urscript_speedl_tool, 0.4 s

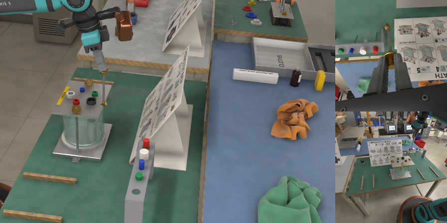R -139 700 1310, 28 96 1, -9 1 100, 12. Camera 1841, 4 54 84, 100 -7 0

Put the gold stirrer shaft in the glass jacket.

speedl(in_tool([0.076, 0.199, 0.036, -0.08, -0.01, -0.29]), a=5)
rq_move(254)
